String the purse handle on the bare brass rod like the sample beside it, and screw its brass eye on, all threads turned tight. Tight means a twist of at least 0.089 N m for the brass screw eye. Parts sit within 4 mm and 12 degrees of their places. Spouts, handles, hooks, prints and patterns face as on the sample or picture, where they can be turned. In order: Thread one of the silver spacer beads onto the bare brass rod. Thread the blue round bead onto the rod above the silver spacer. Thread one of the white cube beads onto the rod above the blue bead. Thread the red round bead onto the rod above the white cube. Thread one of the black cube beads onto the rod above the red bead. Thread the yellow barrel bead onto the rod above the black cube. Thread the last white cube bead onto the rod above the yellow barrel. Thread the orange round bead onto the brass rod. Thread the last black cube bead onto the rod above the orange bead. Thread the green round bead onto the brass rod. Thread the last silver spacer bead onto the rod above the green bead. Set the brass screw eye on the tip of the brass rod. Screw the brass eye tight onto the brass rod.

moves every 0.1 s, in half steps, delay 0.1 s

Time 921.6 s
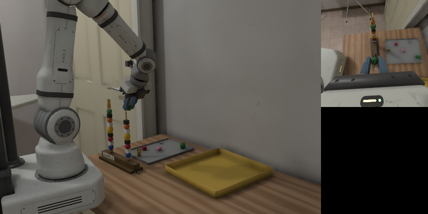C515 R466589600465584542576500565022e430480531

hold
hold
hold
R499500502
R496500507
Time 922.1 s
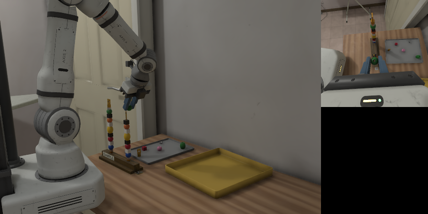C515 R466589600465584541576500565022e430480531

R492500509
R492500509
R493502507
R493502510
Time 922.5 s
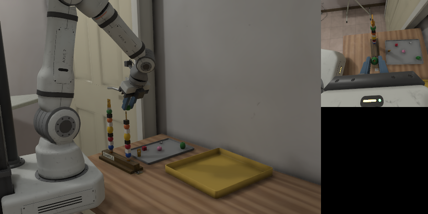C515 R464589601465584541576500565022e430480531

R493502510
R492502509
R494506506
R498508503
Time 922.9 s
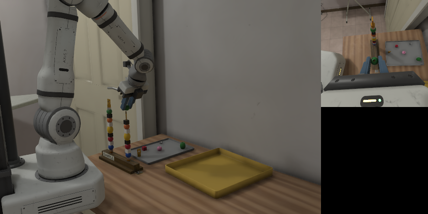C515 R463590603465584541576500565022e430481532

R499510502
R500510500
R500512500
R500512500
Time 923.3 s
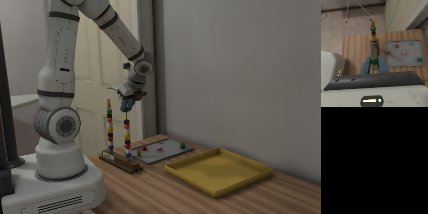C515 R463593603465584541576500565022e432481534

R500512500
R500510500
R500512500
R500512500
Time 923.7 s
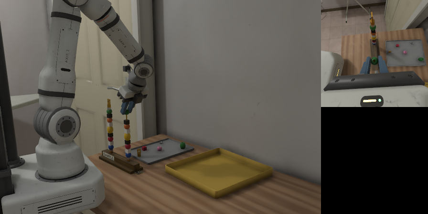C515 R463595604465584542576500565022e433481534

R500512500
R501510498
R501512498
R498512499
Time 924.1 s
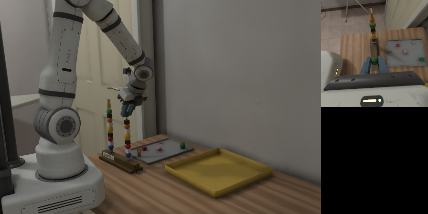C515 R463597603465584542576500565022e434482536

R498512499
R500510500
R500508500
hold
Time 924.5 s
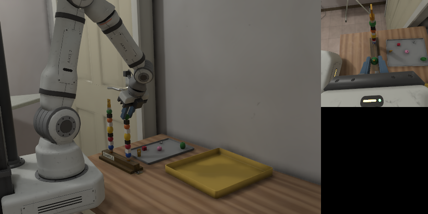C515 R463600603465584542576500565022e436482537

hold
hold
R502500501500500500512
hold
hold
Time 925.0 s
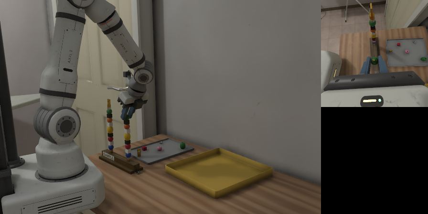C515 R463600603465584542576500565024e436482537

hold
hold
hold
hold
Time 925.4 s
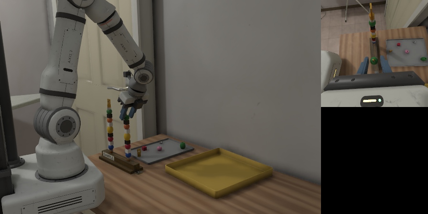C515 R463600604465584542576500565034e436482538

hold
R512496486
R523492472
R533490464
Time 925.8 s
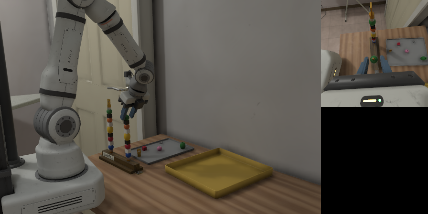C515 R464600602465584541576500565034e436482537

R534494470500502500500
R542506492500506500500
R547516512500508500491
R544522527500508500500
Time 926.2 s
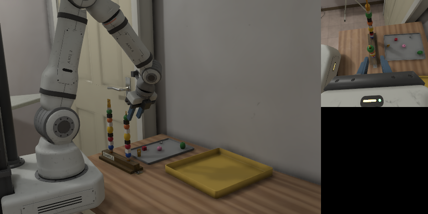C515 R472599598466584543578500563034e439482536

R534524532498508499500
R527530549498508499500
R526538565500508500500
R529546584500508500500
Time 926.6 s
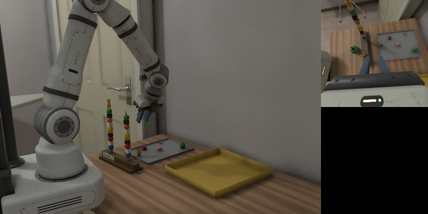C515 R480606608468584544581500558025e449487545

R529550591500510500500
R525552596500510500500
R525552596501510498500
R524550598501508498500
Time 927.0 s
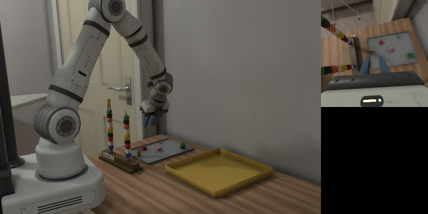C515 R486617627471584546585500553025e459497559

R523550596501508498500
R524550598502510501500
R524552598502510501500
R524550598501510498500
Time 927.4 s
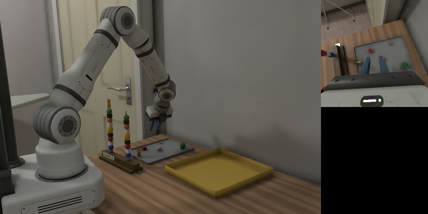C515 R490628647473584547588501548025e465509574

R524550598501508498500
R522548594501508498500
R521546588501508498500
R517536571501506498500
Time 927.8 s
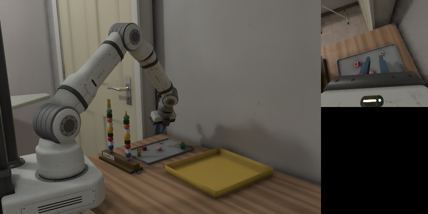C515 R495638666477584549590500543025e468523586

R512524551502504501500
R507512526502504501500
hold
hold
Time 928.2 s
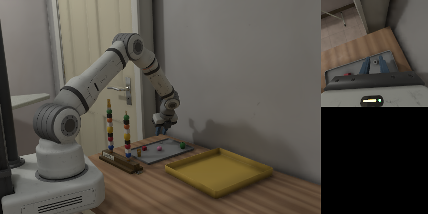C515 R497641673478584549591501541025e469529590

hold
hold
R501512498
R499524497
R499536497
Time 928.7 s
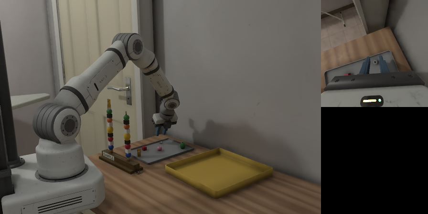C515 R497643673478584550591500540025e469530590

R499540497
R501536498
R500528500
R500514500
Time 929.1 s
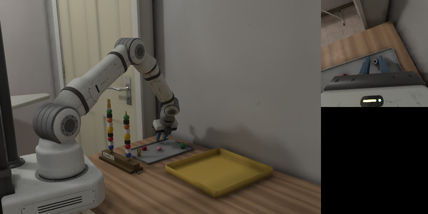C515 R497650673478584550591500540025e471534592

hold
hold
R500500500500500500486
hold
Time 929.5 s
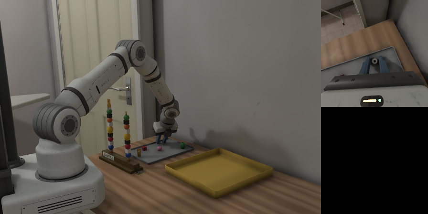C515 R497652673478584550591500540025e471535593

hold
hold
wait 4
R498484499
R499468494500498500500
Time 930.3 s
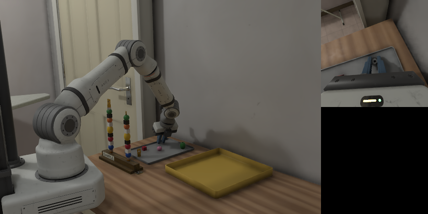C515 R497652673478584550591500541015e471535593

R495448478500496500500
R494438458500494500500
R489428440500492500500
R487426429500490500500
